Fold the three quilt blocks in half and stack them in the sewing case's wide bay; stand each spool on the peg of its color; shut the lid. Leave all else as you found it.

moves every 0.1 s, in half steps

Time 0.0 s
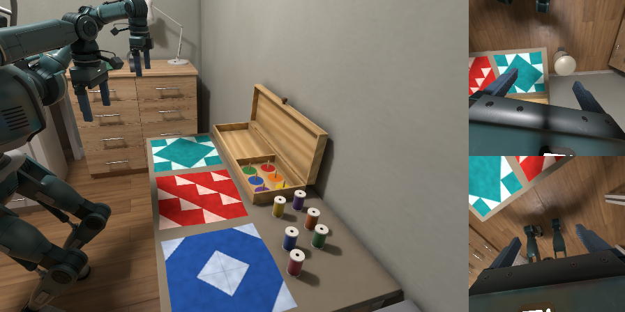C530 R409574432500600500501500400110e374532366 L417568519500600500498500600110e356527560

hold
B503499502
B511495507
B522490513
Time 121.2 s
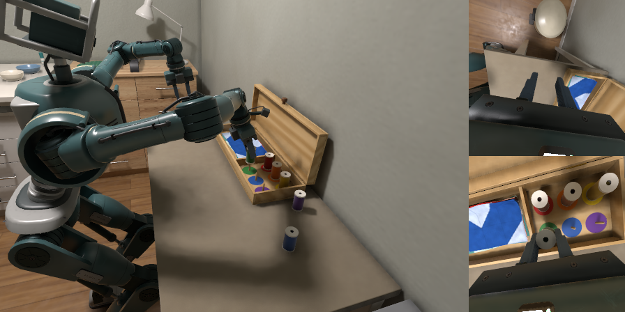C530 R522618458533594511531500405032e487555380 L453599533516599505594483531036e379560565

R500512500
R500512500
R500512500
R500514500
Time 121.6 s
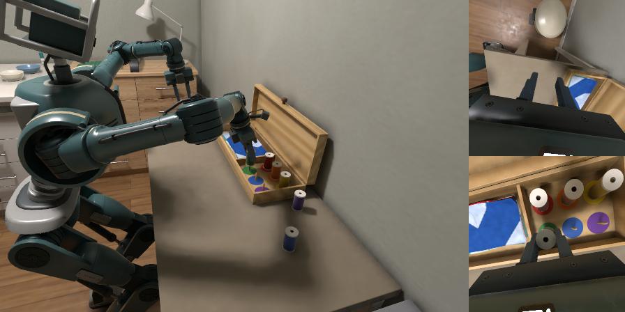C530 R523621458533594511531500405032e487556380 L453599533516599505594483531036e379560565

R500514500
R500514500
R500516500
R498516500
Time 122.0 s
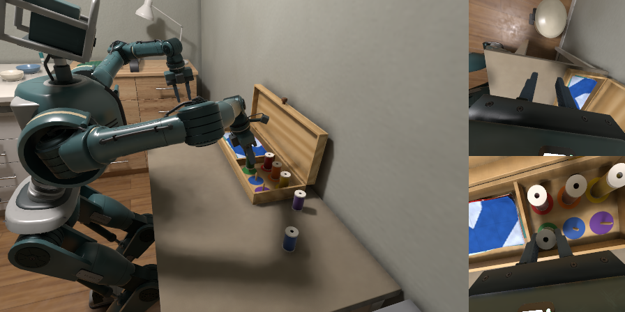C530 R523624458533594511531500405032e488557380 L453599533516599505594483531036e379560565

R498516500
R500514500
R500512500
R500510500
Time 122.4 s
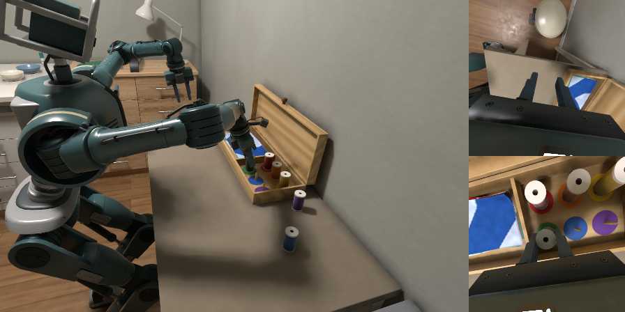C530 R523627458533594511531500405032e488559381 L453599533516599505594483531036e379560565

hold
hold
hold
R500502500500500500510
hold
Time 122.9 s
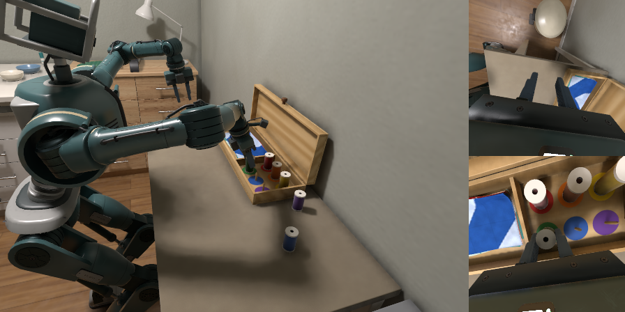C530 R523628458533594511531500405037e488559381 L453599533516599505594483531036e379560565

hold
hold
R500498500
R500494500
R500486500
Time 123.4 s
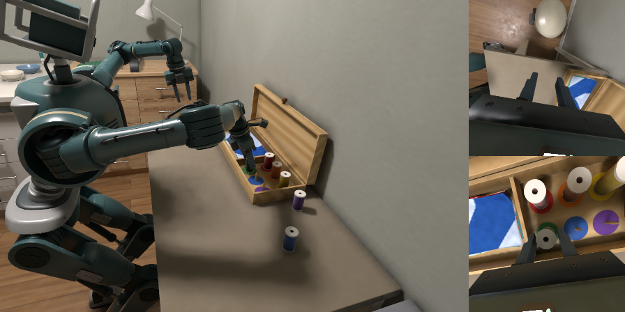C530 R522628458533594511531500405042e488559381 L453599533516599505594483531036e379560565

R498474500
R496464499
R492456499
R492458497
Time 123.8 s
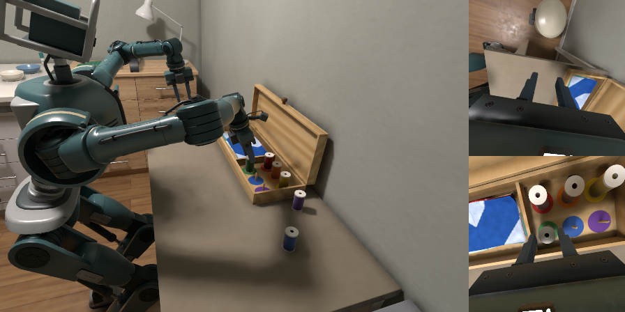C530 R521620458533594511531500405042e487556380 L453599533516599505594483531036e379560565

R494462497
R496476499
R500488500
R500498500
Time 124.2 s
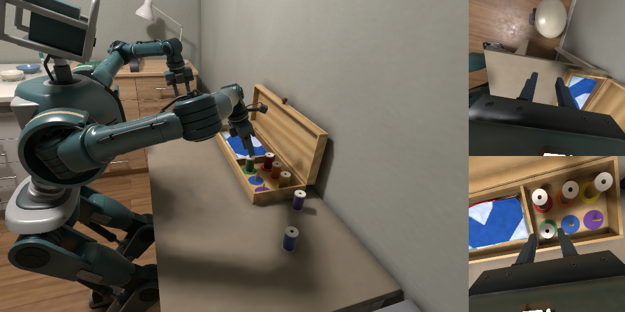C530 R521615457533594511531500405042e486553379 L453599533516599505594483531036e379560565

R500500500
hold
R502500488500500500503
R508498469
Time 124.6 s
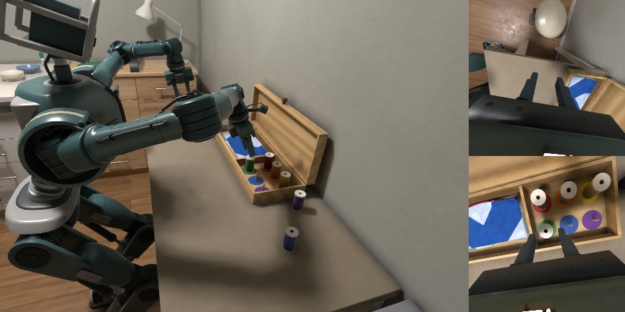C530 R521615456533594511531500405045e486553378 L453599533516599505594483531036e379560565

R513496448500502500500e496494455
R518496434e492494442
R520494422500502500503e490498433
R522494412500504502500
